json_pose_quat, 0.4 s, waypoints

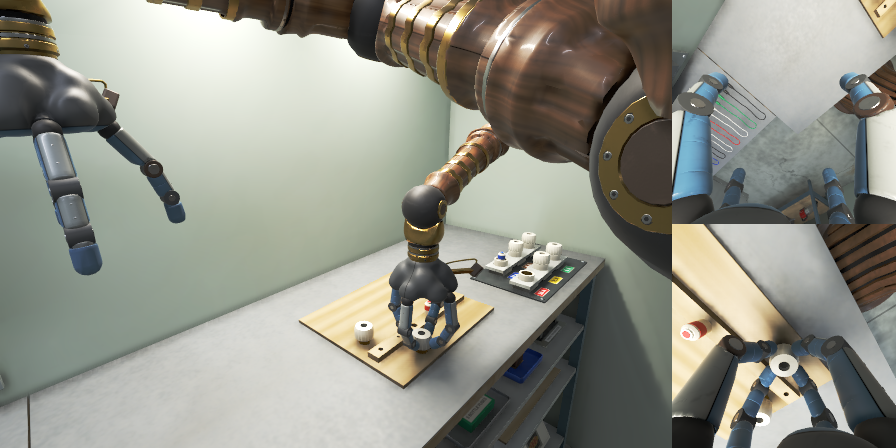R 479 -67 46, 0 0 -100, -12 99 0, 36, tips 0 -27 179, 28 0 179, 0 29 179, -28 0 178. L 578 454 391, 0 0 -100, 0 -100 0, 195, tips 0 110 179, 110 0 179, 0 -110 179, -110 0 179. Base. Camera 95 468 501, 74 -61 -30, -65 -76 -5
{"right": {"position": [0.479, -0.067, 0.046], "rotation": [0.001, 0.061, -0.998, 0.002], "gripper": 0.036, "thumb": [0.000, -0.027, 0.179], "index": [0.028, 0.000, 0.179], "middle": [0.000, 0.029, 0.179], "ring": [-0.028, 0.000, 0.178]}, "left": {"position": [0.578, 0.454, 0.391], "rotation": [0.000, -1.000, 0.000, 0.001], "gripper": 0.195, "thumb": [0.000, 0.110, 0.179], "index": [0.110, 0.000, 0.179], "middle": [0.000, -0.110, 0.179], "ring": [-0.110, 0.000, 0.179]}, "base": [0.000, 0.000, 0.000]}

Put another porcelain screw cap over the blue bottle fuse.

{"right": {"position": [0.480, -0.075, 0.062], "rotation": [0.001, 0.074, -0.997, 0.002], "gripper": 0.021, "thumb": [0.000, -0.017, 0.174], "index": [0.013, -0.001, 0.172], "middle": [0.000, 0.013, 0.172], "ring": [-0.013, 0.000, 0.171]}}
